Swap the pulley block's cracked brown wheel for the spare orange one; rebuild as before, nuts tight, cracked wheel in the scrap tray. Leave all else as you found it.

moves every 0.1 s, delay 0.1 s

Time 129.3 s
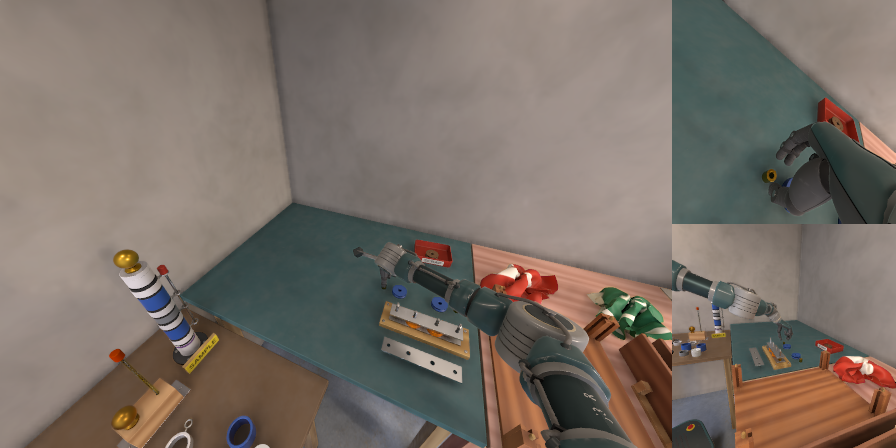C535 R546659388499600500541500591030t515524624i523570625m506570625r490540566l479539560e582594297

R499507498
R499515498500500499500
R499518498
R499514499
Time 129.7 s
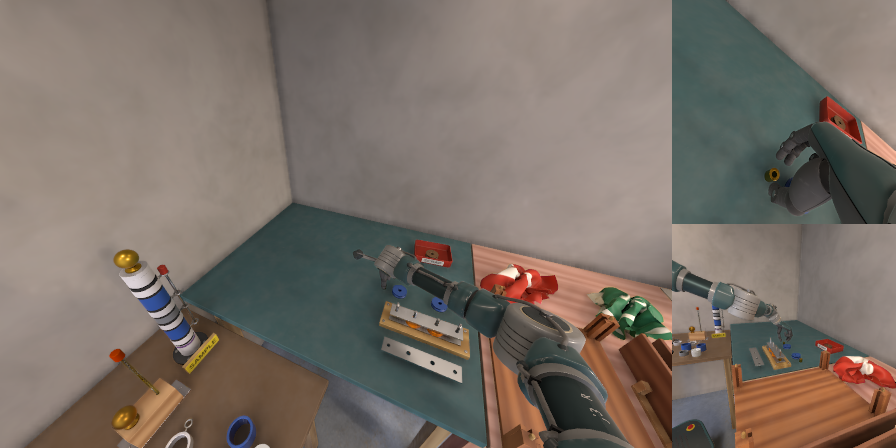C535 R546662388500600500541500591031t515524624i523570625m506570625r490540566l479539560e581595297

R499507499
hold
hold
R499500498t500502500i500497500m500498500
R499501498501501500500t500504500i500495500m500495500
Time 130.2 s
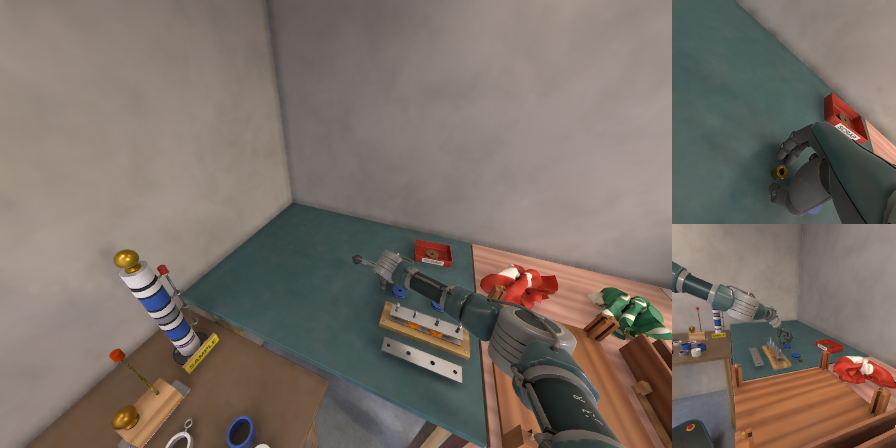C535 R546666388500600500540500591031t515524624i523570625m506570625r490540566l479539560e580597296

R499500499i500495500
Rt500504500i500495500m500495500
R499498499t500503500i500495500m500495500
Rt500503500i500494500m500495500
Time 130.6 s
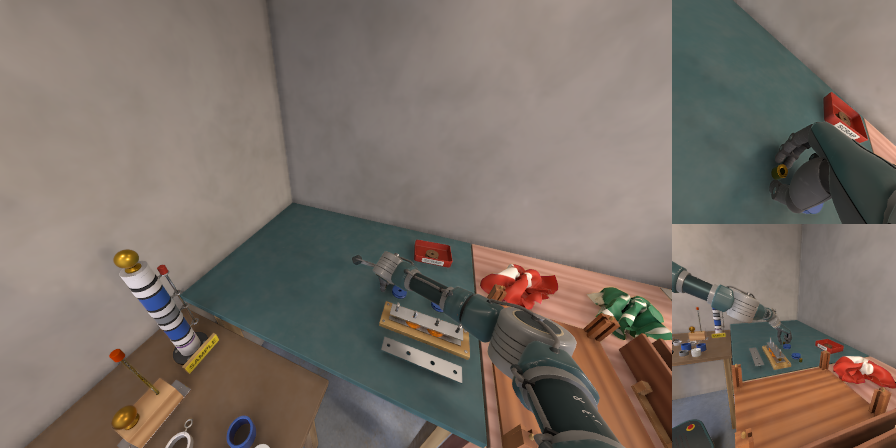C535 R546666388500600501541499591021t515528624i523564626m506565625r490540566l479539560e580597296

Rt500503500i500494500m500495500
Rt500503500i500494500m500495500
Rt500503500i500494499m500495500
Rt500499500i500499499m500498500
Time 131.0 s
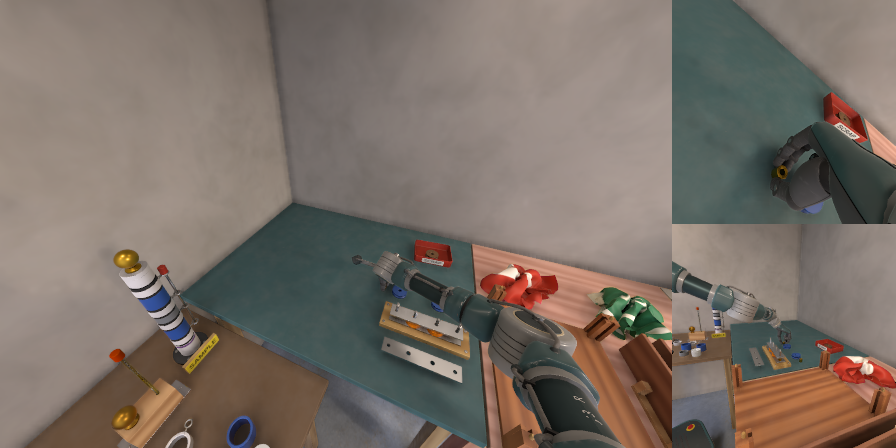C535 R546666388500600501541499591012t515531624i524558626m506559625r490540566l479539560e580597296

Rt500505499i500498499m500499499r500500499l500500499
R500499499t501510497i499497499m500497498r500500497l500500498
R500496499t501514496i499494498m499495497l500500497
R499492499r500500497
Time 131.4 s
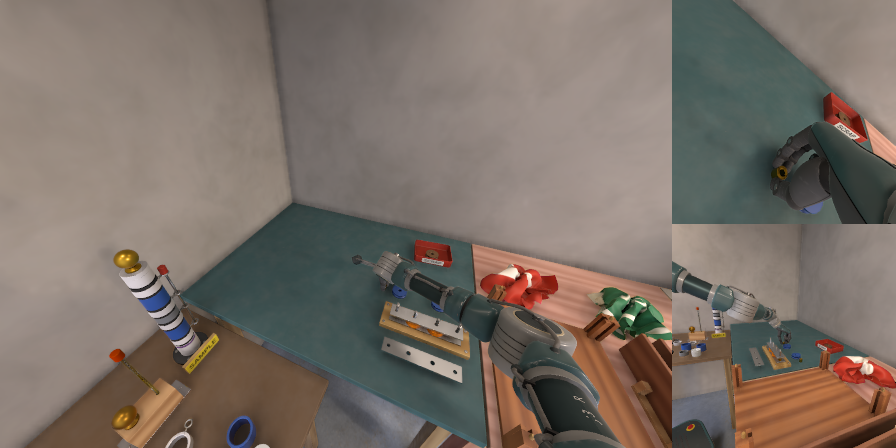C535 R546666388500600501541499591010t515532624i524557625m507558625r490540565l479539559e580597296

R499481499i499493498m499494498r500500497l501500497
R499470499m500494498r500500497e508486502
R499458499r500500497l501501498e510481503
R499453496m500494497r500500497l500500498e511480502
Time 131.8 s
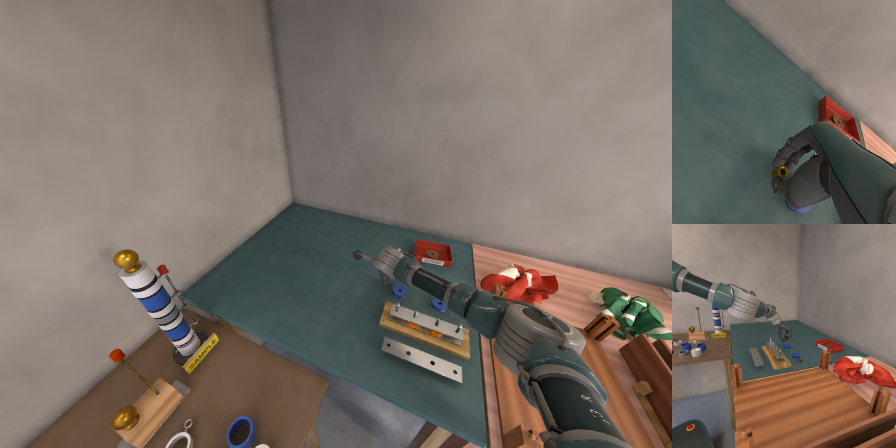C535 R546659388500600501541499591008t515533624i524556625m506557625r490540561l479539555e582594296

R500459484e517485495
R502472469r500501497l500500498e524490487
R504488457e528496480
R504497451e528498477
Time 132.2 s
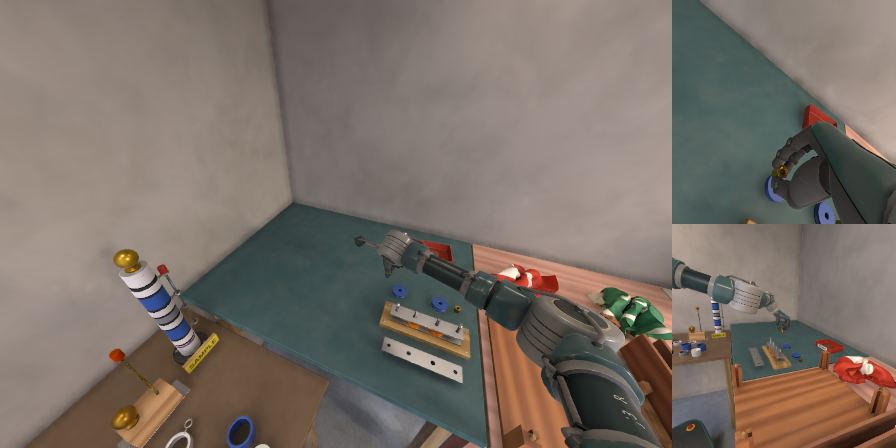C535 R546643382500600501541499591008t515533624i524555625m506557625r490540559l479540553e590587294

R503503452r500501499l500501499
R502503457
R501502466
R501501475r499501499l500501499
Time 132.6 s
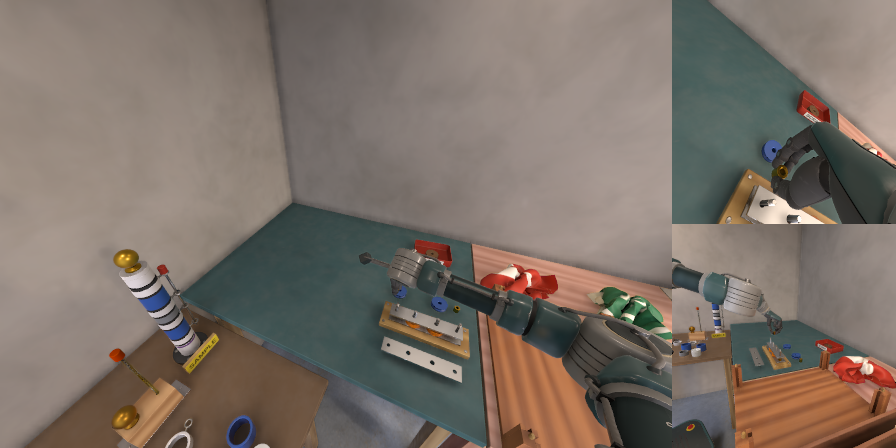C535 R548642363500600501541499591008t515533624i524555625m506557625r490541557l479541552e600587285

R500501486
hold
hold
hold
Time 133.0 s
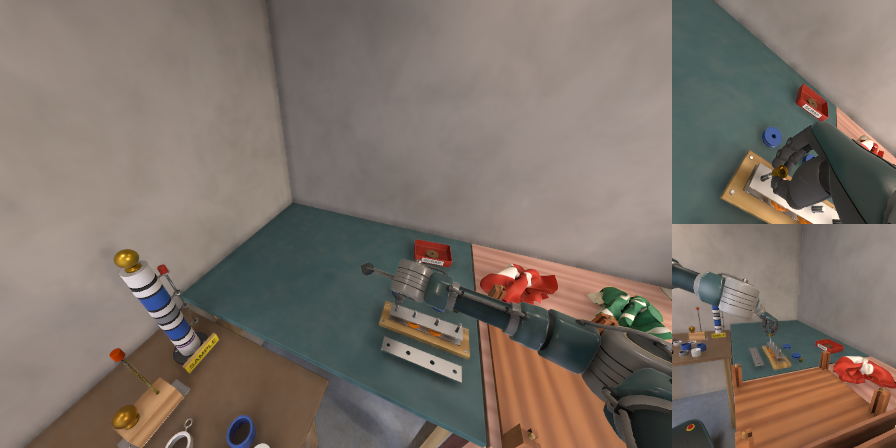C535 R548643356500600501541499591008t515533624i524555625m506557625r490542556l478542551e603587281

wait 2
R500500499
R500502500
R500504500
R499504500
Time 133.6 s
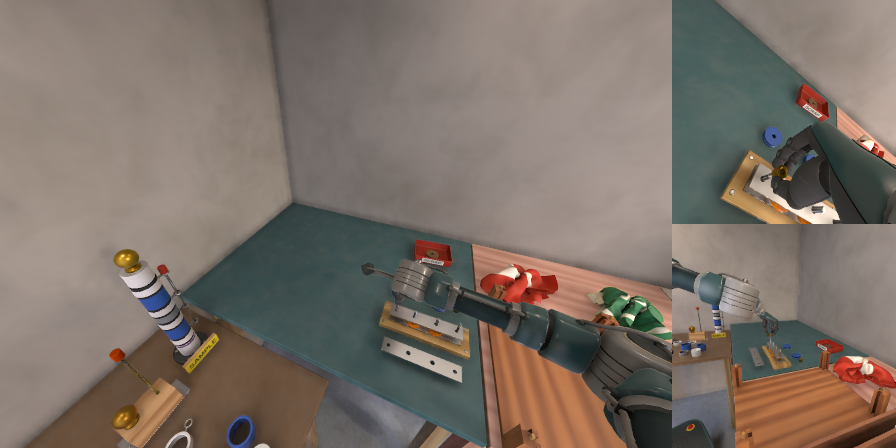C535 R549643357500600500541500591008t515533624i524555625m506557625r490542556l478542551e603587281

R499504500
R499505499
R499504499
hold
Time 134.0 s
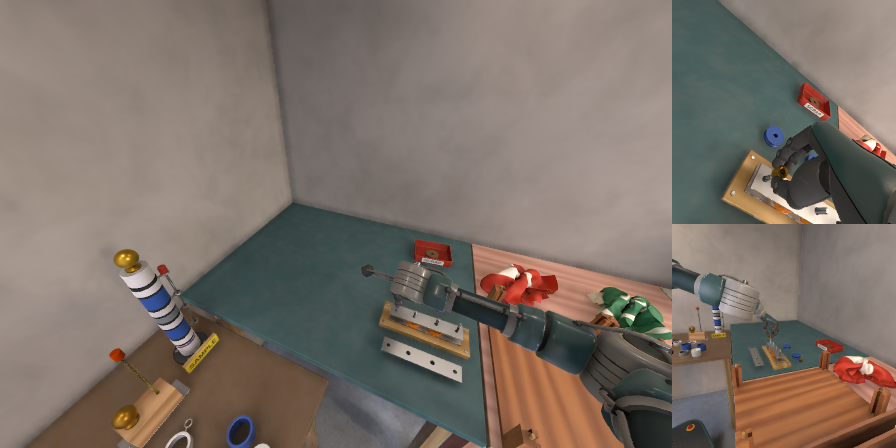C535 R549646357500600500541500591008t515533624i524555625m506557625r490542556l478542551e603588281

hold
hold
R498509498
R498518498
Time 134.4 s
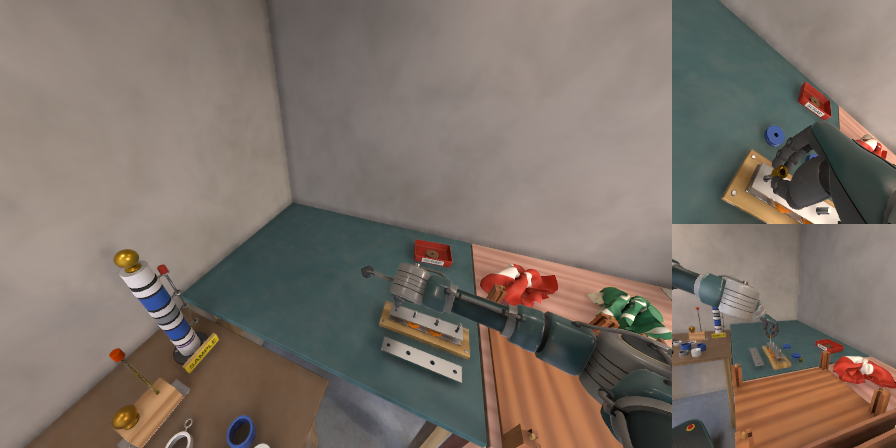C535 R548646357500600501541499591008t515533624i524555625m506557625r490542556l478542551e603589281

R498520498
R498515499
R498508499
hold
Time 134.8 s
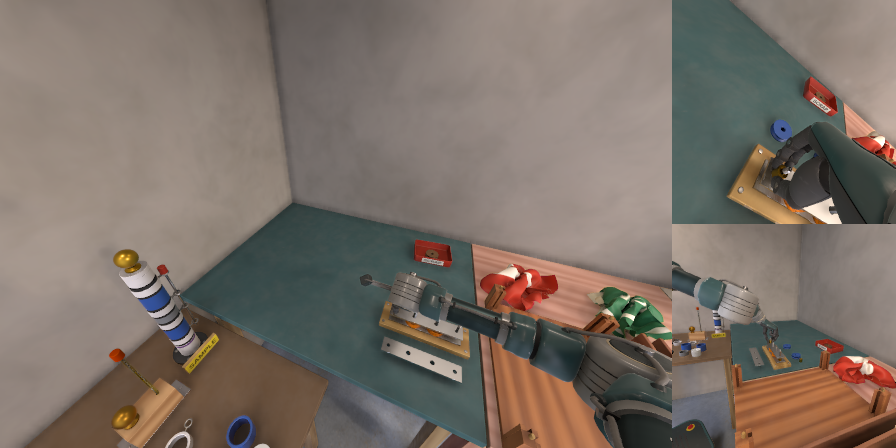C535 R548654357500600500541500591008t515533624i524555625m506557625r490542556l478542551e601592281

hold
R499499499t500506499i499497499m500497499
Rt500499500i500499500m500499500
Ri500501500m500501500
R499499499t500498500i500502500m500502500
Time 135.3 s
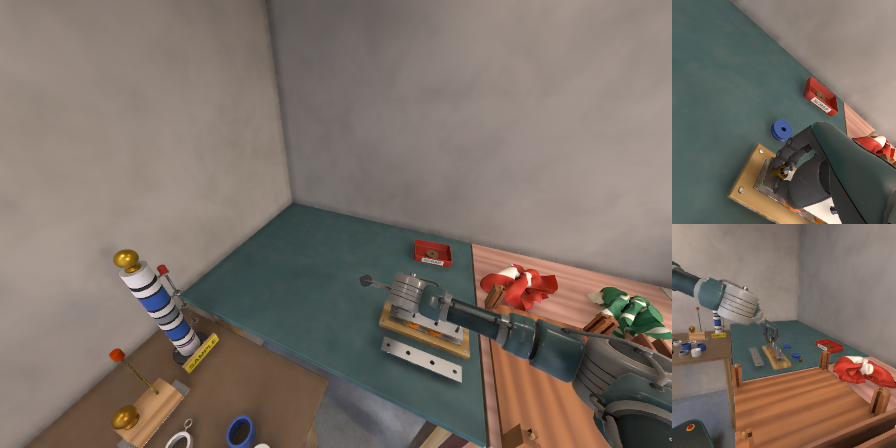C535 R548654357500600500541500591009t515532624i524555626m506558625r490542556l478542551e601592281

Rt500498500i500503500m500502500
R499498499t500498500i500503500m500503500
R499493499t500493500i500511500m500509500r500500503l500499503e502494501
R500486499t501495500m500510499r500499504
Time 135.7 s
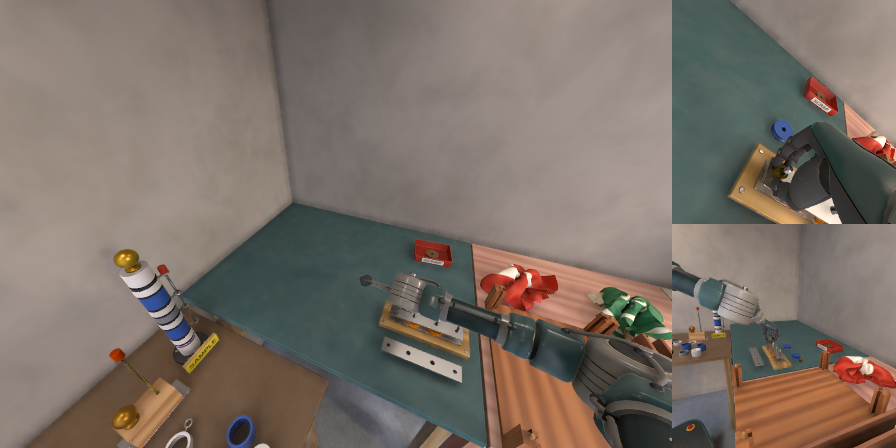C535 R548654357500600500541500591014t514530624i524558626m506561626r490542556l478542551e601592281

R500481499t501497500m500506500r501497505l501498506
R499480500500499500500i499503500r500499506
R502480508l500500503
R506482518t500498500i500503500m501502500r500501503l500500502
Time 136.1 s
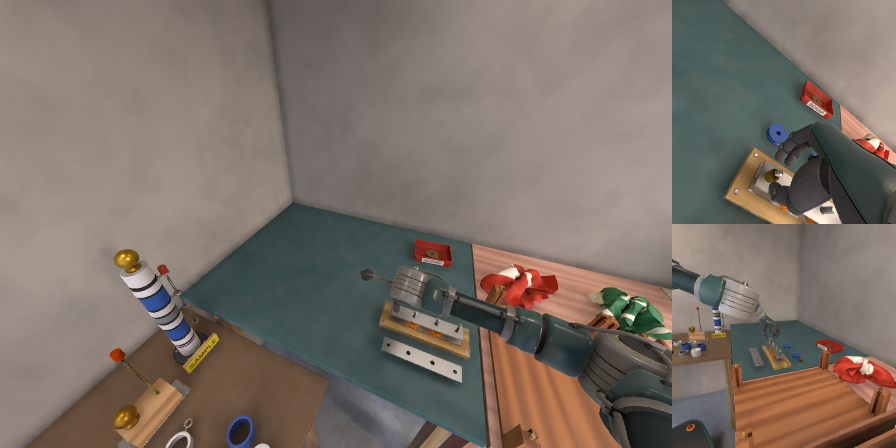C535 R548647357500600501541499591028t515525624i524568626m506569625r490540562l479540556e602589281

R512489532t500492500i500508500m501508500r500500502l500500502
R516496542t500486500i500513500m500513500r500500502l501499502
R518503546t500484500i500515500m500515500e485496518
R517509544500500500500r500500501e483500517
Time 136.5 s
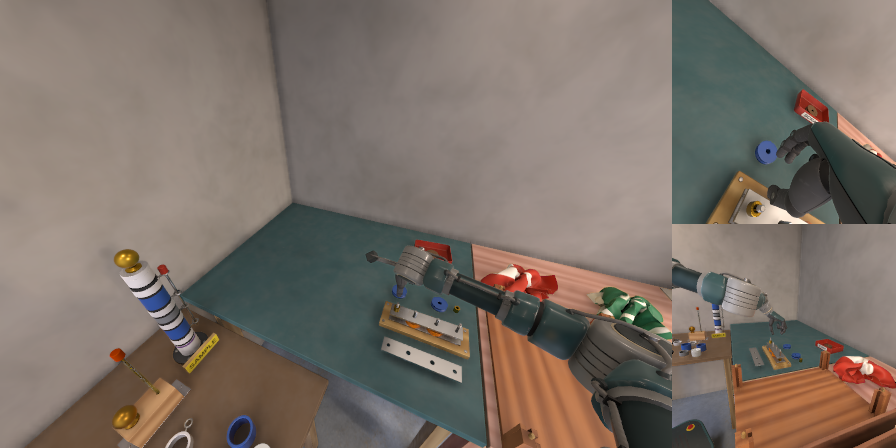C535 R553643369500600500541500591042t515519624i524576626m507576625r490540565l478539559e600587285

R511522529e485508511
R504533512e488514505
R501534501
R500527498
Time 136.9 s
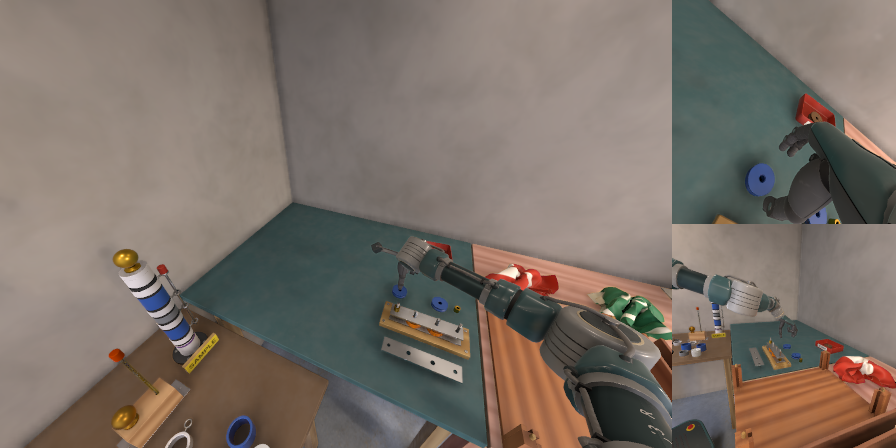C535 R558651382500600499541501591063t515508624i524586626m506586625r490540566l479539560e594589290

R499515498
hold
hold
hold
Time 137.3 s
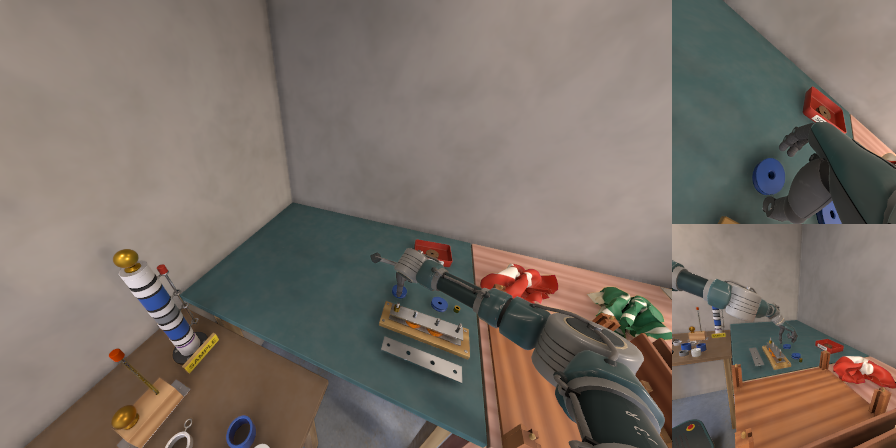C535 R559658382500600500541500591063t515507624i524586626m506586625r490540566l479539560e592592290

hold
R500508500
R500516500
R500519499
R499514498
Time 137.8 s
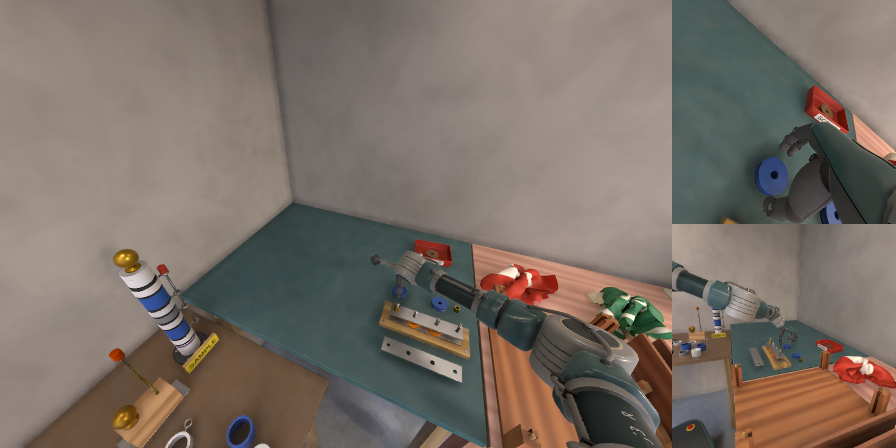C535 R559662382500600500541500591063t515507624i524586626m506586625r490540566l479539560e591594290

R500508498
R499502499
hold
hold
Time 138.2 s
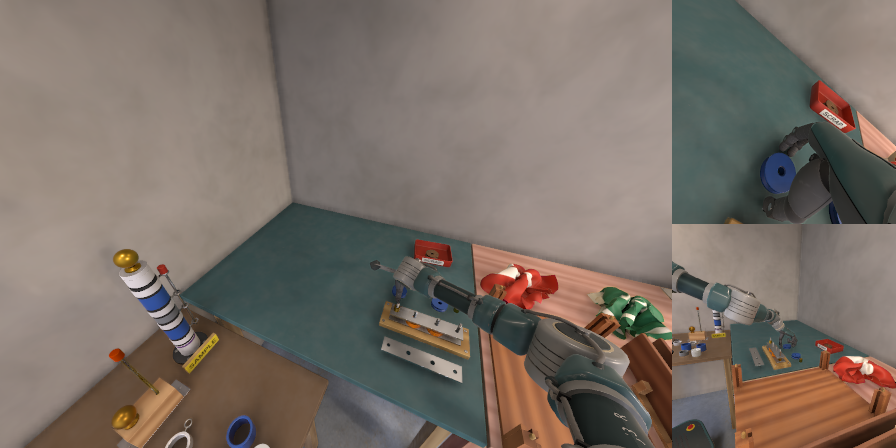C535 R559666382500600500541500591063t515507624i524586626m506586625r490540566l479539560e590595290

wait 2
Rt500507500i500496500m500495500
R499498499
Rt500507500i500496500m500495500
R499499499t500505500i500495500m500495500
Rt500504500i500495500m500495500
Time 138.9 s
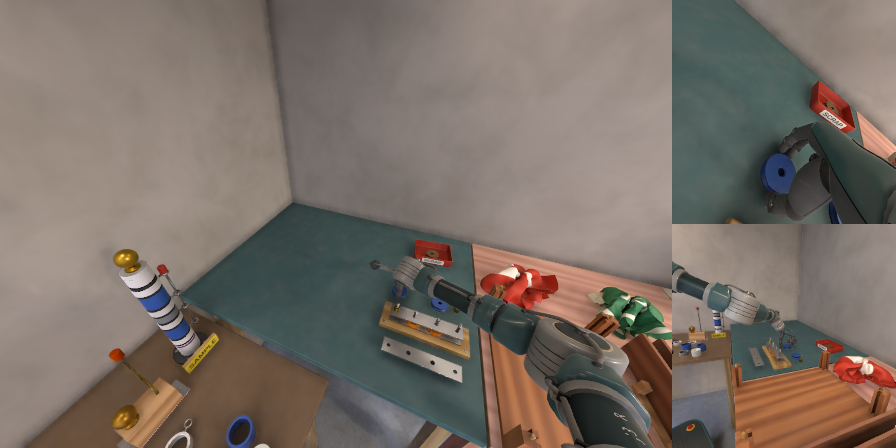C535 R559666382500600500541500591053t515514624i524582626m506581625r490540566l479539560e590595290

Rt500503500i500495500m500495500
Rt500499500i500495500m500499500
Ri500499500
Rt500507499i499497499m500497499r500500499l500500499
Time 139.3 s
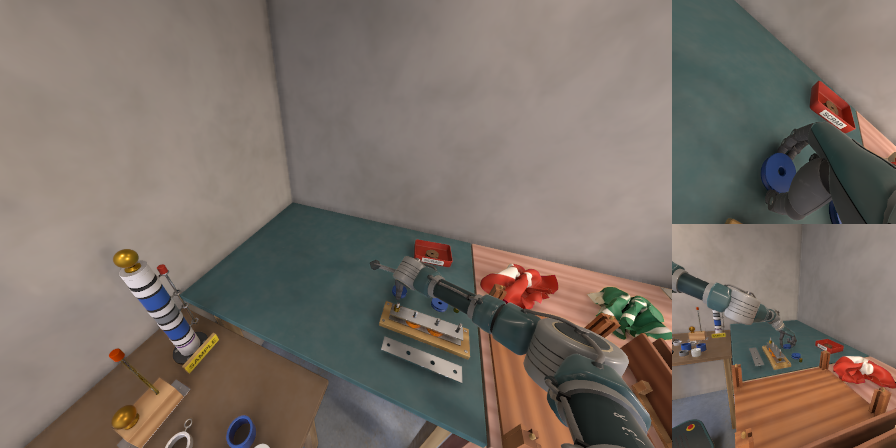C535 R559666382500600500541500591047t515515624i524577626m506578626r490540566l479539560e590595290

Rt501515498i499495499m500493498r500500497l500500497
Rt501519497i499492499m500491498l501500497
Rr500500497
R499496499i499491499m500491498r500500497l501501497
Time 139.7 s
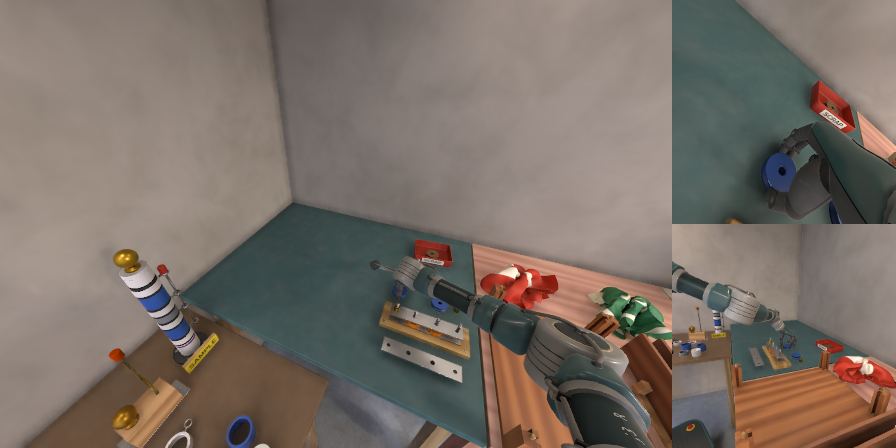C535 R559666382500600500541500591044t515517624i524577625m506577625r490540563l479539557e590595290

R499492499t501517497
R499480499r500500497
R500468499r500500497l500500498e507485502
R500456499e509479503
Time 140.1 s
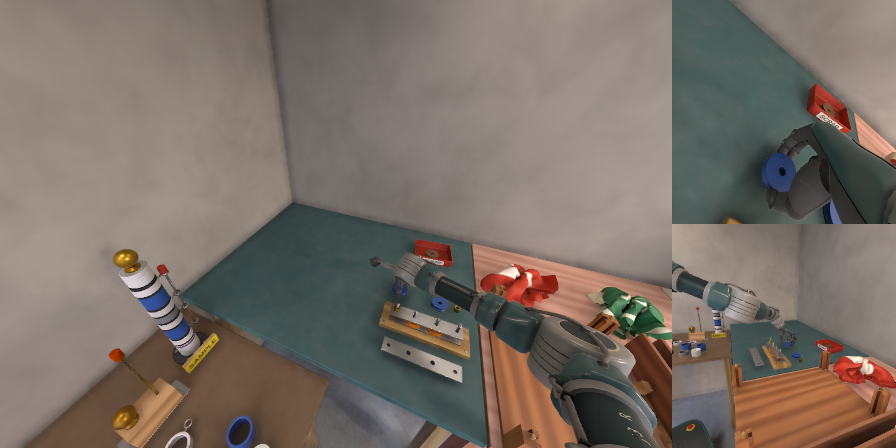C535 R559660382500600500541500591044t515517624i524576626m506576625r490540560l479540554e591594289

R500451496r500501497l500500498
R501459482
R502473465
R504487452r499501499l500501499
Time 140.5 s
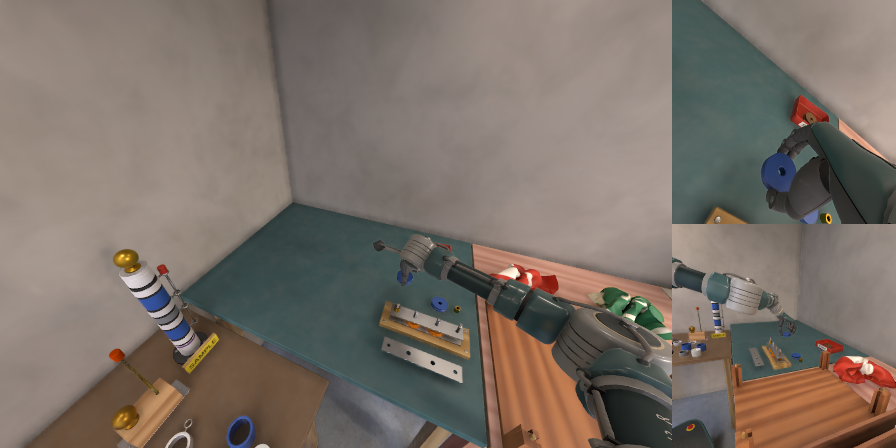C535 R559643377500600500541500591044t515517624i524576626m506576625r490541557l479540552e597586288

R504495448
R503501450e523494472
R502504456r500501499l500501499
R502511469
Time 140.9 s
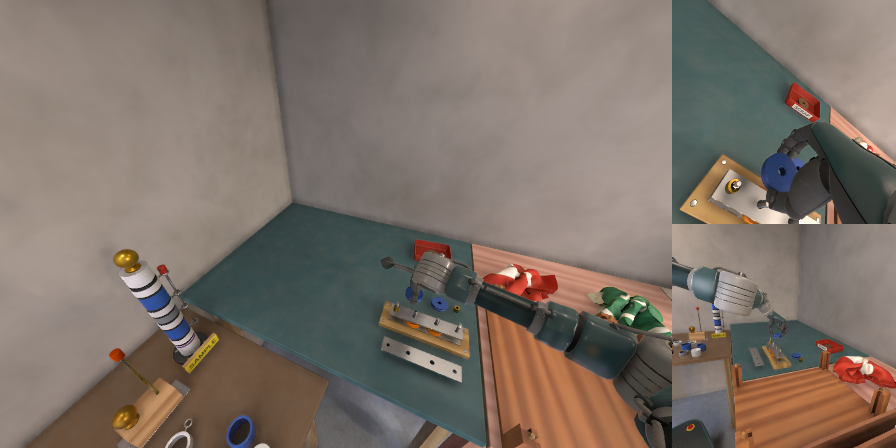C534 R561641358500600501541499591044t515517624i524576626m506576625r490542557l478541551e608584277

R501515482
R499512492
hold
R499500499
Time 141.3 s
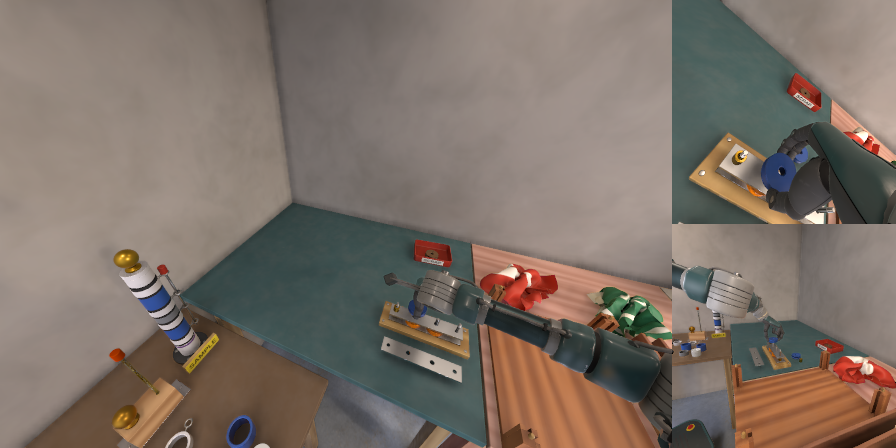C535 R561646351500600500541500591044t515517624i524576626m506576625r490542556l478542551e611584271

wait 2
R498500499
R498502498
R498504498
R498504499
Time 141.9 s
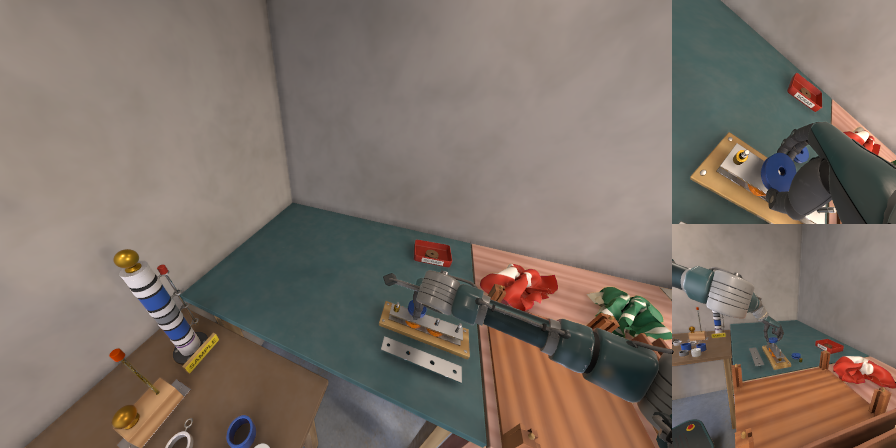C535 R561647351500600500541500591044t515517624i524576626m506576625r490542556l478542551e611585271

R499504499
R499503499
R499502499
hold
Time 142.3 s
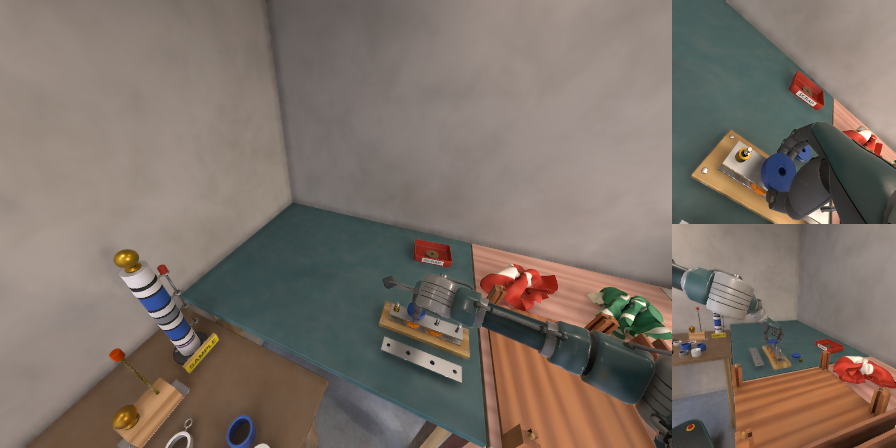C535 R561649351500600500541500591044t515517624i524576626m506576625r490542556l478542551e611586271

hold
hold
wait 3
R498500499
hold
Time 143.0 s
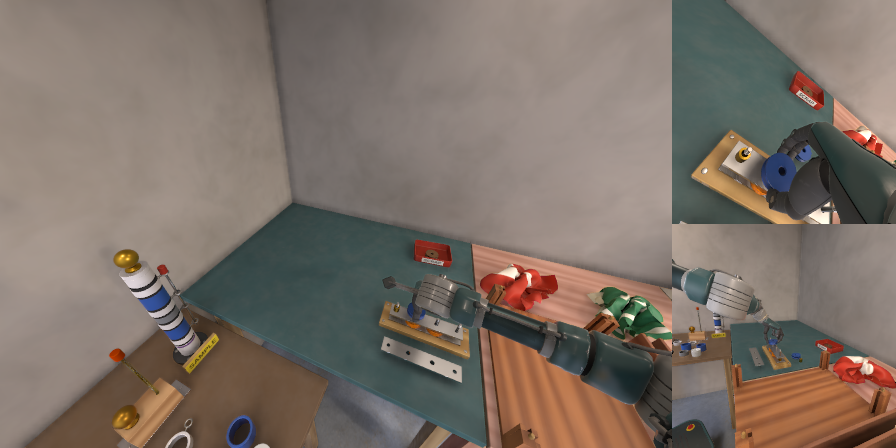C535 R561649351500600500541500591044t515517624i524576626m506576625r490542556l478542551e611586271

hold
R498506499
R498512499
R498513499
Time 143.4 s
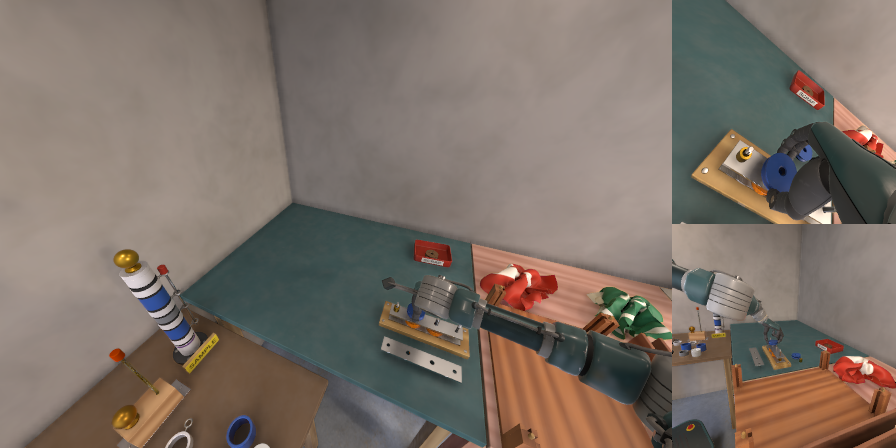C534 R561651351500600500541500591044t514517624i524576626m506577625r490542556l478542551e610586272

R498509499
R498505499
hold
Rt503517498m499491498r500501500
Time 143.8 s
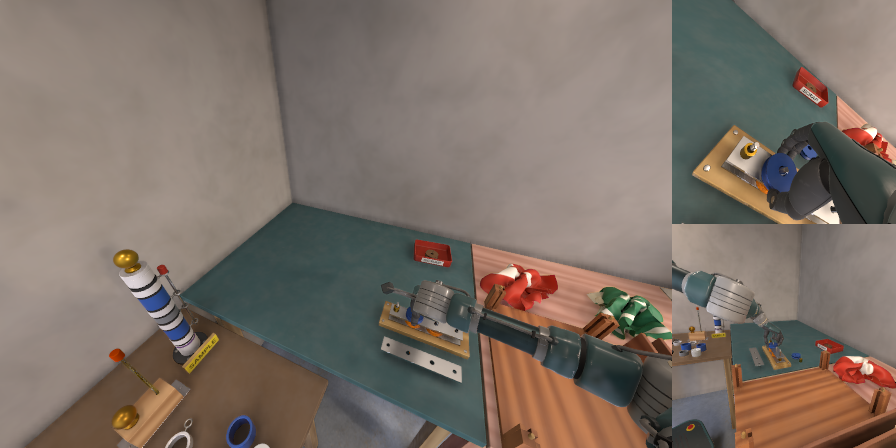C535 R561654351500600500541500591044t514517624i524576626m506577625r490542556l478542551e609588272

hold
Rt503513498i500493499m500493498
R499499499t501504500i500498500m501498500r500499500
R499498499t500499500i500501500m501500500
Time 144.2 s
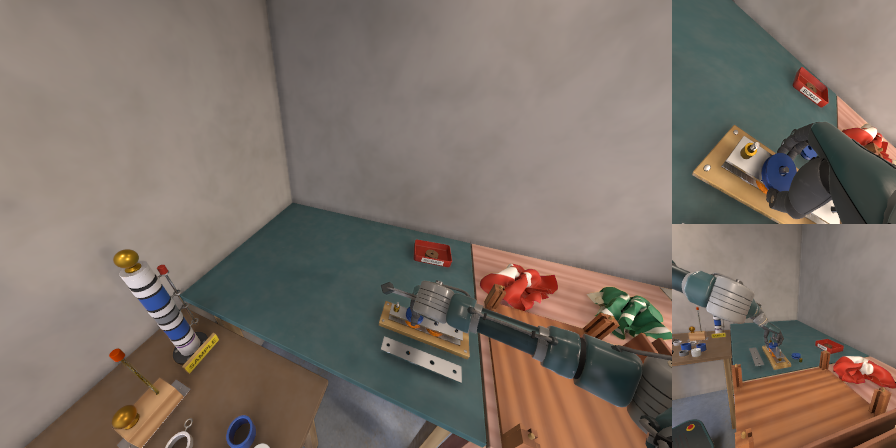C535 R561654351500600500541500591044t515517624i524576626m506577625r490543556l478542551e609588272

Rt500499500i500501500m500501500
Rt500498500i500502500m500502500
Rt500498500i500502500m500502500
R499497499t500494500i500506500m500505500r500500501l500499501
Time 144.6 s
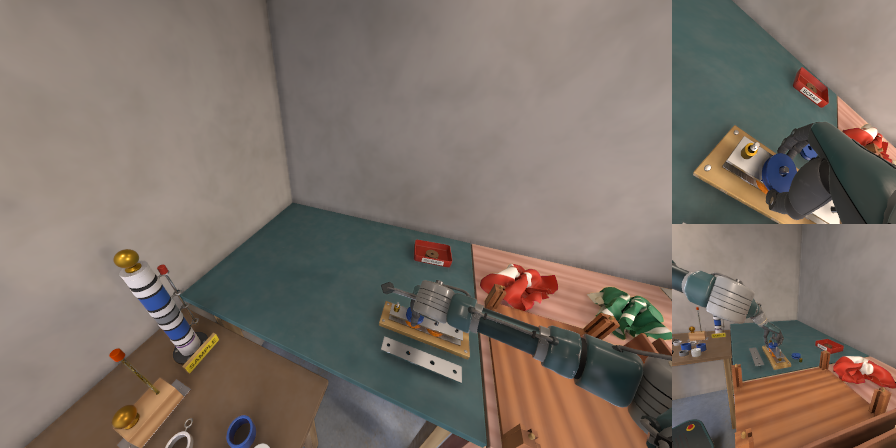C535 R561654351500600500541500591048t514515624i524578626m506579626r490542556l478542551e610588272

R499490499t500493500i500507500m500506500r500499502l500499503
R500481499i500505500r500499506
R503474501t501497500r500499504l501499506
R508473504l501499504e505486499
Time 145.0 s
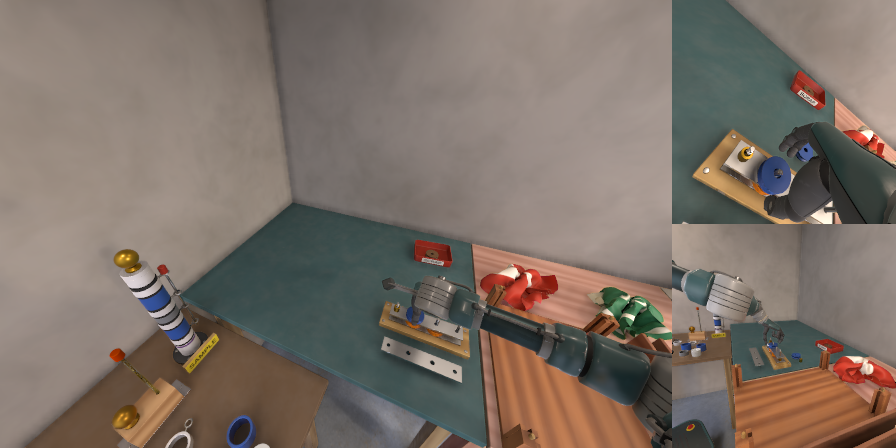C535 R561649351500600500541500591061t514509625i524585626m506585626r490541560l478541553e610587271

R521481513r500500502l500500503e506486497
R535491521t500499500i500501500m500501500l500500502
R542498525r500500502
R543500526r500500502
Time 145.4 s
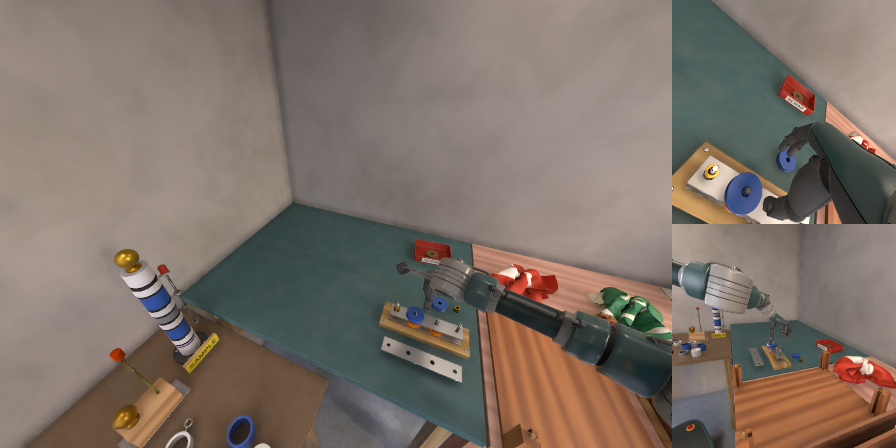C534 R572642357500600500541500591063t515508625i524585626m506586626r490541562l478540558e613581270

R541504525r500500502l501500501
R537510522r500500502
R524523514r500500502
R509532505l500499501
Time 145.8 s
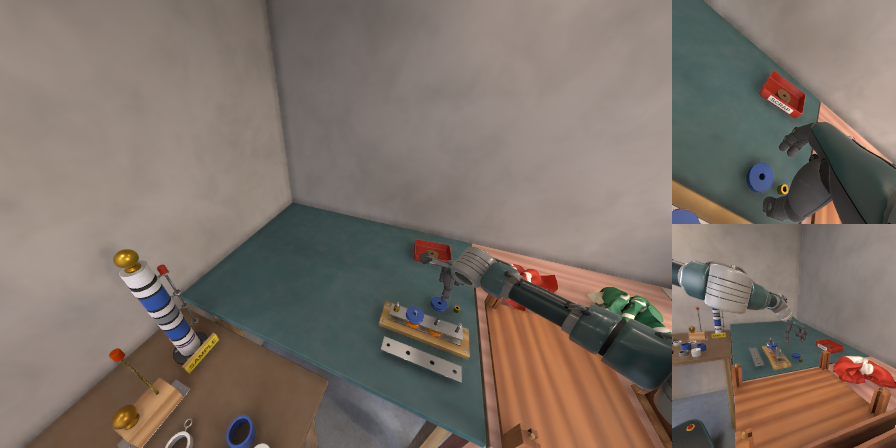C535 R588645368500600500541500591063t515508625i524586626m506586626r490541565l479540559e613581270

R501533500e494510505
R499525499
R499513499
R498505498
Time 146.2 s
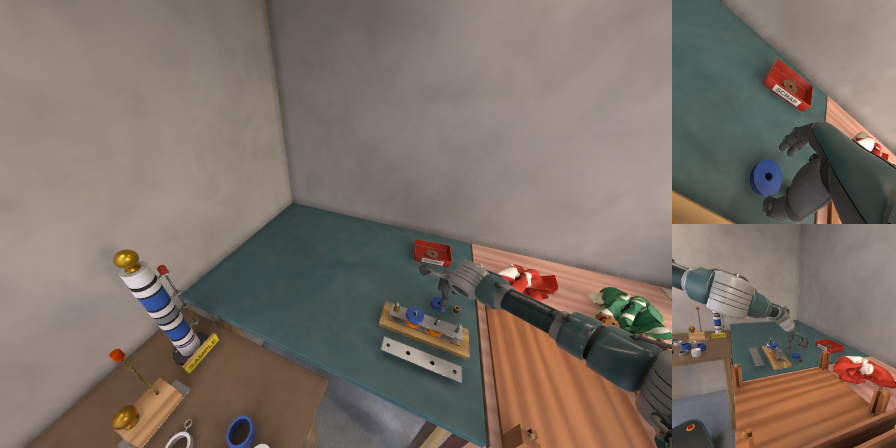C535 R590658368500600500541500591063t515508625i524586626m506586626r490541566l479539560e611585271

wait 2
R499499499
hold
R499503499
R499512499
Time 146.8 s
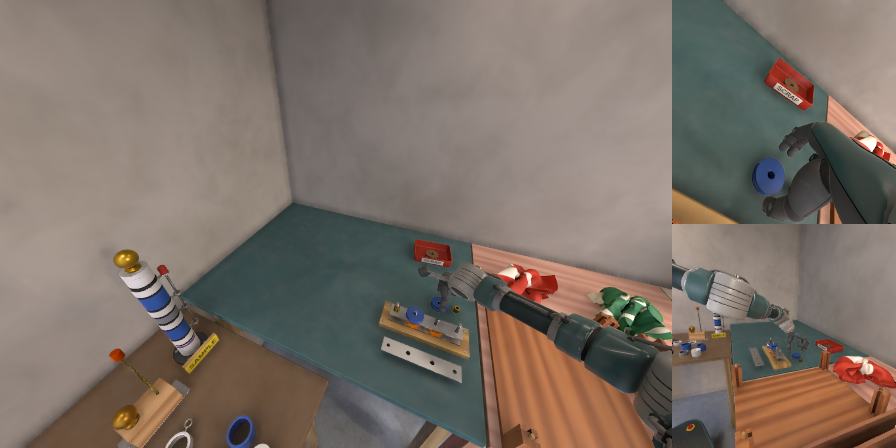C535 R590659368500600500541500591063t515507625i524586626m506586626r490541566l479539560e610586272

R499517499
R499516499
R499510499
R500505499
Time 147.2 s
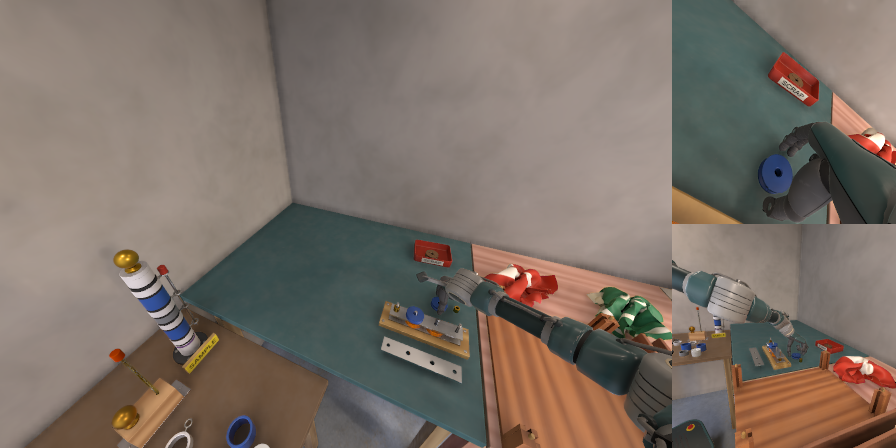C535 R589664368500600500541500591063t515507625i524586626m506586626r490541566l479539560e609588272

hold
R499499499
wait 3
R499498499
hold
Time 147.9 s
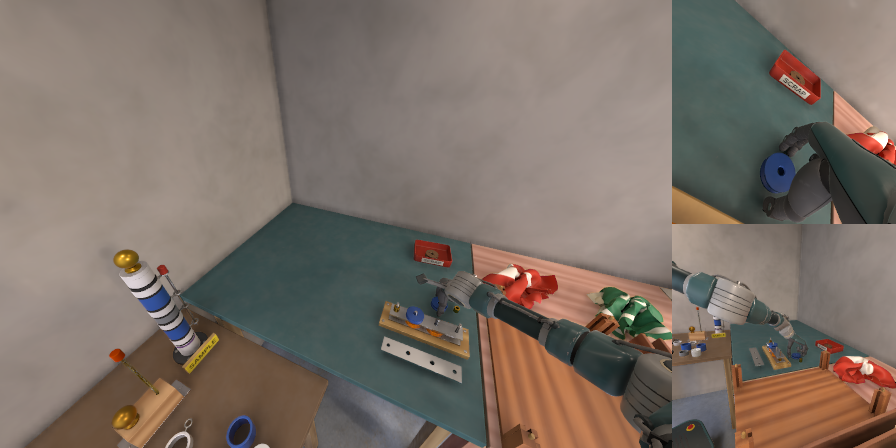C535 R590666368500600500541500591063t515507625i524586626m506586626r490541566l479539560e609589272

hold
hold
R499500500t500504500i500496500m500495500
hold
Rt500504500m500495500
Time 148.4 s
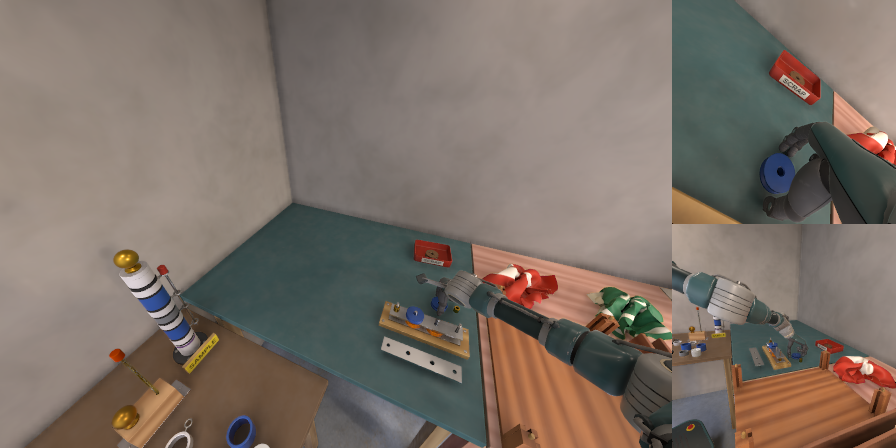C535 R590666369500600500541500591060t515509625i524584626m506584626r490541566l479539560e609589272

Rt500504500i500495500m500495500
Rt500504500m500495500
Rt500504500i500495500m500494500
Rt500504500i500495500m500494500
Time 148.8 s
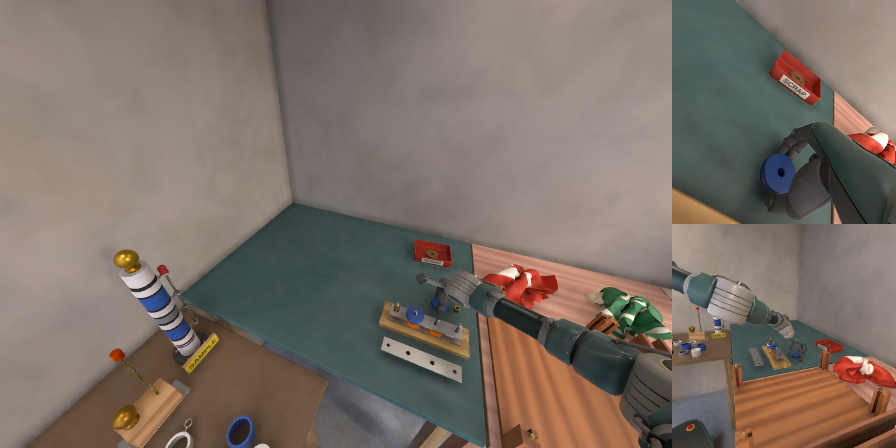C535 R590666369500600500541500591049t515514625i524579626m506578626r490541566l479539560e609589273

Rt500504500i500494500m500498500
Rt500499500i500494500m500500499
Rt500504499i500498499m500497499
Rt501512499i499496499m500494499r500500498l500501498
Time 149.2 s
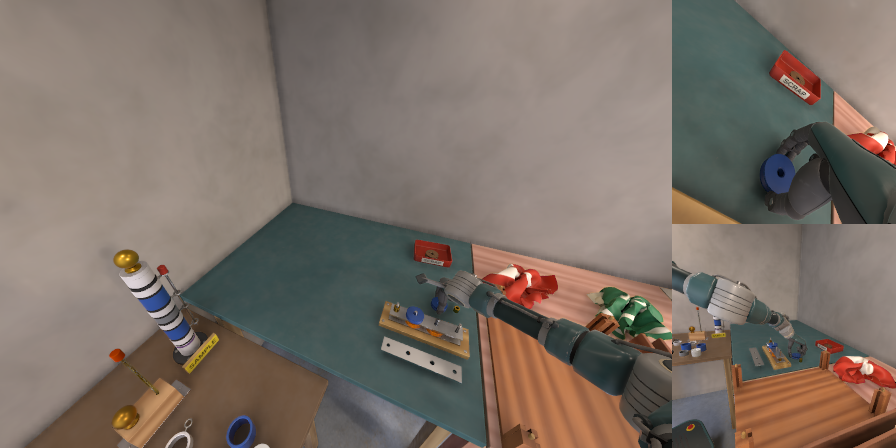C535 R590666369500600500541500591047t515513625i524574626m506576625r490541566l479539560e609589273

R499498499t501520497i499493498m500491498r500500497l501500497
R499496499
R499492499t501519496i499490498m500490497r500500497l501501497
R499482499t501518497r500500497l501500497
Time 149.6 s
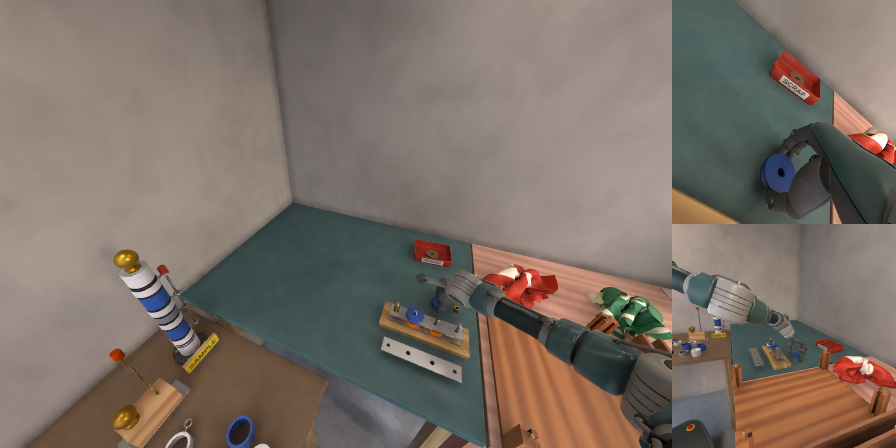C535 R590665368500600500541500591044t515516624i524575625m506575625r490540563l479539557e609589272

R499470499
R500458499r500500497l500500498
R499453497
R493459487r500501497l500500498e510482492
